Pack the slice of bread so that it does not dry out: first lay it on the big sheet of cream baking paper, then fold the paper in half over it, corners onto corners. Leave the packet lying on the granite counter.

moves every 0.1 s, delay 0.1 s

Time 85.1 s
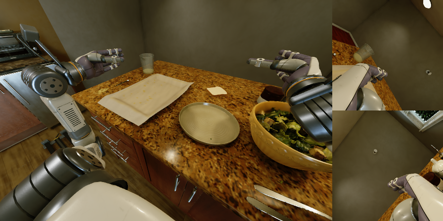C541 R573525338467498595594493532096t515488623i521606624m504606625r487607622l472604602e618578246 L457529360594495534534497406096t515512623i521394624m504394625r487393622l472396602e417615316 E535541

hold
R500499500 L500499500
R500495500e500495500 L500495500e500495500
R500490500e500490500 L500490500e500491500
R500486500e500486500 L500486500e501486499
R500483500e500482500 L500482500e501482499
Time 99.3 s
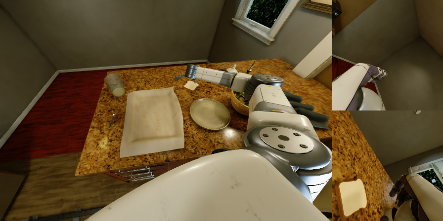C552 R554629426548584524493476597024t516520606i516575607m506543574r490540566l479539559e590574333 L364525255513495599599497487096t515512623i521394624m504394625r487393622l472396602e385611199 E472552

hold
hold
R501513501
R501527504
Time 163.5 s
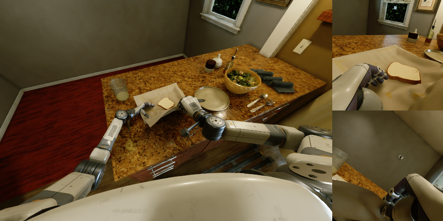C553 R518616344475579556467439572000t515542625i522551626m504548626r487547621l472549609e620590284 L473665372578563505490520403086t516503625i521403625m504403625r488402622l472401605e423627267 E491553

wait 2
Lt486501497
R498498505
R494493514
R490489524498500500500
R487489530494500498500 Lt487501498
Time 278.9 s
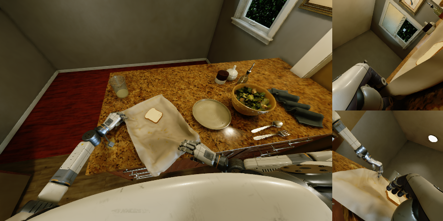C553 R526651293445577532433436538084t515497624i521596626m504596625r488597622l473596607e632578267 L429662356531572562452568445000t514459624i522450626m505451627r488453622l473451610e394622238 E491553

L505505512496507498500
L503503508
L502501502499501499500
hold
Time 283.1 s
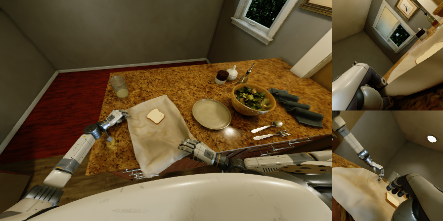C553 R525646295444577532434436540084t515497624i521596626m504596625r488597622l473596607e633575266 L431663360538574556450567446000t514459624i522450625m505451627r488453622l473451610e394621244 E491553

R488470521497503500500
R482480530497502501500
R476492538498502501500
R473501543498503501500e483528524
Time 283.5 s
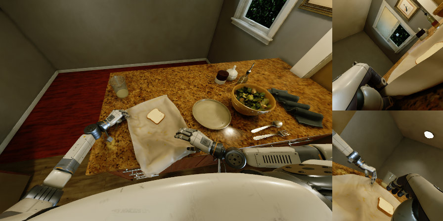C553 R518637308445577531436437544084t515497624i521596626m504596625r488597622l473596607e632577270 L431663360538574556450567446000t514459624i522450625m505451627r488453622l473451610e394621244 E491553

R472505543498503501500e480527528
R472506542498503501500
R472507542498503501500
R472508542498503500500
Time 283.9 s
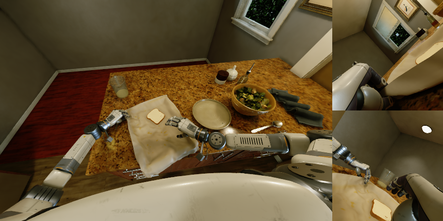C553 R506640326445578530439437549084t515497624i521596626m504596625r488597622l473596607e622588282 L431664360538574556450567445000t514459624i522450625m505451627r488453622l473451610e394621244 E491553

R473509541498503500500
R476512535
R479515529499501500500
R482518524 L500500500
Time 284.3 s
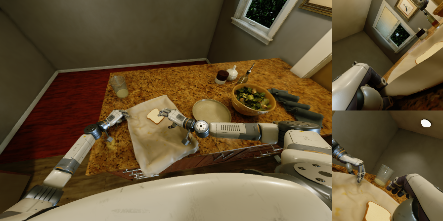C553 R495645341445578530441439552084t515497624i521596626m504596625r488597622l473596607e611595293 L431664360538574556450567445000t514459624i522450625m505451627r488453622l473451610e394621244 E491553

R483520522500501500500
R484522520
R484521520
R485519518
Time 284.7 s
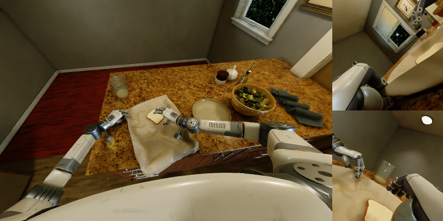C553 R488654350446578530441439553084t515497624i521596626m504596625r488597622l473596607e601603296 L431664360538574556450567445000t514459624i522450625m505451627r488453622l473451610e394621244 E491553

R486514515
R487508513
R488504510
R490501509
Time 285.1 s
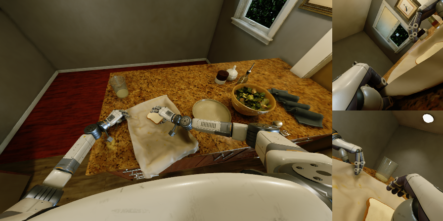C553 R482658356446578530441439553084t515497624i521596626m504596625r488597622l473596607e593607298 L431664360538574556450567445000t514459624i522450625m505451627r488453622l473451610e394621244 E491553

R491500508
R492500509
R491501508
R492500508
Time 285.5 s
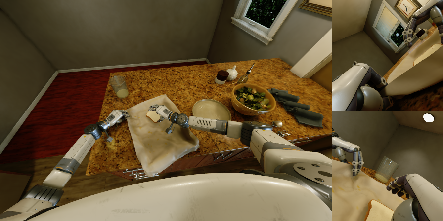C553 R478658360446578530441439553084t515497624i521596626m504596625r488597622l473596607e589608301 L431664360538574556450567445000t514459624i522450625m505451627r488453622l473451610e394621244 E491553

R492500508
R492500509
R493500509
R494499508
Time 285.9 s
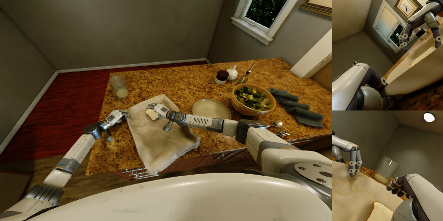C553 R475658363446578530441439553084t515497624i521596626m504596625r488597622l473596607e585608303 L431664360538574556450567445000t514459624i522450626m505451627r488453622l473451610e394621244 E491553

R496496506
R503489499
R509483491
R513481488
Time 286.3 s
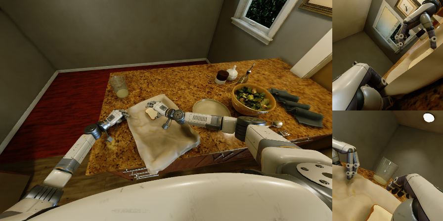C553 R476654363446578530441439553084t515497624i521596626m504596625r488597622l473596607e588604306 L431664360538574556450567445000t514459624i522450625m505451627r488453622l473451610e394621244 E491553

R511483488
R507490493
hold
R499500500
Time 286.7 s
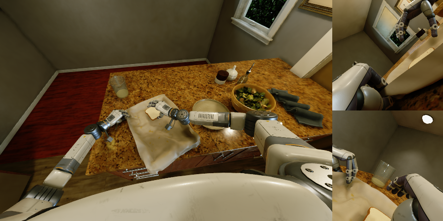C553 R479650360446578530441439553084t515497624i521596626m504596625r488597622l473596607e592599307 L431664360538574556450567446000t514459624i522450625m505451627r488453622l473451610e394621244 E491553

R499500500
hold
hold
hold
hold
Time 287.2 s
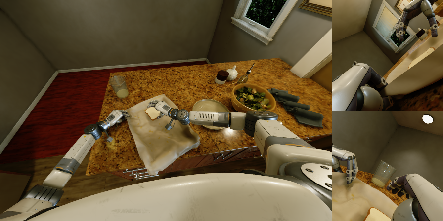C553 R479650360446578530441439553084t515497624i521596626m504596625r488597622l473596607e592599307 L431664360538574556450567446000t514459624i522450625m505451627r488453622l473451610e394621244 E491553

hold
hold
hold
hold
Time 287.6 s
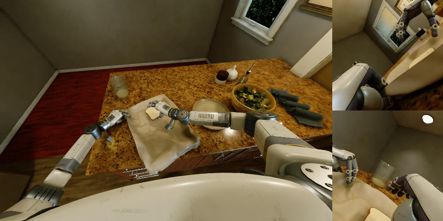C553 R479650360446578530441439553084t515497624i521596626m504596625r488597622l473596607e592599307 L431664360538574556450567446000t514459624i522450625m505451627r488453622l473451610e394621244 E491553

hold
hold
hold
hold
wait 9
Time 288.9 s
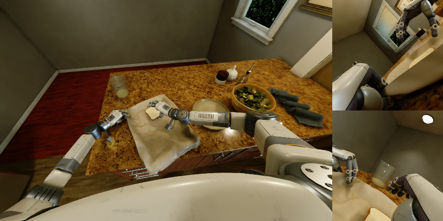C553 R479650360446578530441439553084t515497624i521596626m504596625r488597622l473596607e592599307 L431664360538574556450567446000t514459624i522450625m505451627r488453622l473451610e394621244 E491553

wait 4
R507493489
R514486476
R520481467
R522480462e531487485
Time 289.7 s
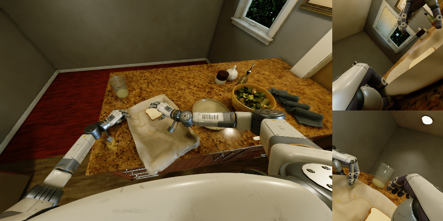C553 R484645351446578530441439553084t515497624i521596626m504596625r488597622l473596607e600594305 L431664360538574556450567446000t514459624i522450625m505451627r488453622l473451610e394621244 E491553

R523481459500500501500e531490480
R522485456499501502500
R521491453498502503500
R520496452498502503500
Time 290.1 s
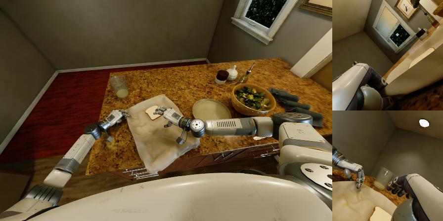C553 R493638333444577530444438554084t515497624i521596626m504596625r488597622l473596607e612590296 L431663360538574556450567446000t514459624i522450625m505451627r488453622l473451610e394621244 E491553

R520498450499502504500
R520499450499502504500
R520499451498502504500
R520500451498502504500
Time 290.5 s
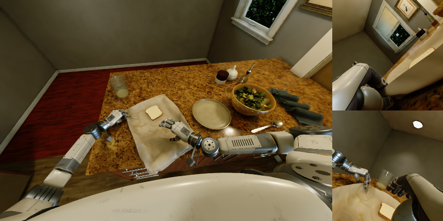C553 R502637312441575531449436557084t515497624i521596626m504596625r488597622l473596607e621590282 L431663360538574556450567446000t514459624i522450625m505451627r488453622l473451610e394621244 E491553

R518504453498502504500
R516509457498502504500
R512518466498502503500
R507526478498502503500
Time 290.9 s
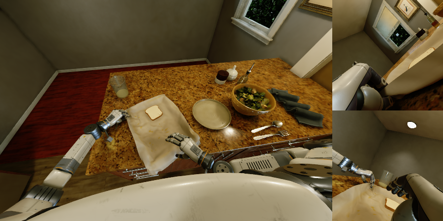C553 R509641294438572531455435561084t515497624i521596626m504596625r488597622l473596607e626590272 L431663360538574556450567446000t514459624i522450625m505451627r488453622l473451610e394621244 E491553

R503531488498502503500e492516498
R501534492498502502500e489517501
R500531495499501502500
R500527495499501502500
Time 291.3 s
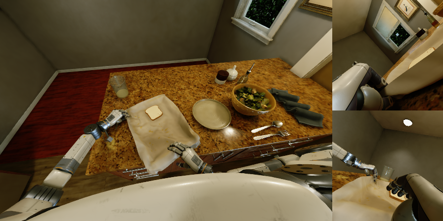C553 R509654289436570532459434563084t515497624i521596626m504596625r488597622l473596607e622597271 L431664360538574556450567446000t514459624i522450625m505451627r488453622l473451610e394621244 E491553

R500516497
R500506498
hold
hold
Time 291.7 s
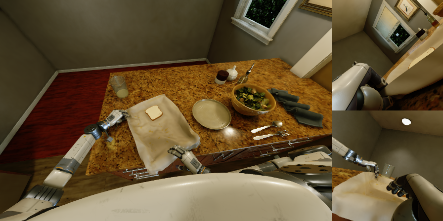C553 R509658288436570532460434564084t515497624i521596626m504596625r488597622l473596607e620600271 L431664360538574556450567446000t514459624i522450625m505451627r488453622l473451610e394621244 E491553

hold
hold
hold
hold
hold
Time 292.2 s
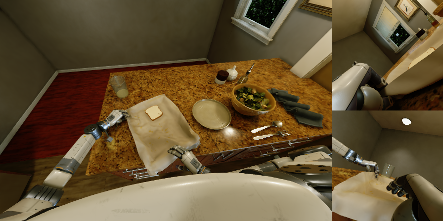C553 R509658288436570532460434564084t515497624i521596626m504596625r488597622l473596607e620600271 L431664360538574556450567446000t514459624i522450625m505451627r488453622l473451610e394621244 E491553

hold
hold
hold
hold
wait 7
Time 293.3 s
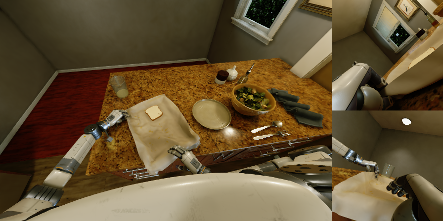C553 R509658288436570532460434564084t515497624i521596626m504596625r488597622l473596607e620600271 L431664360538574556450567446000t514459624i522450625m505451627r488453622l473451610e394621244 E491553

hold
hold
hold
hold
R494503497505501502500t500495500i500506500m500506500r500506500l499506497
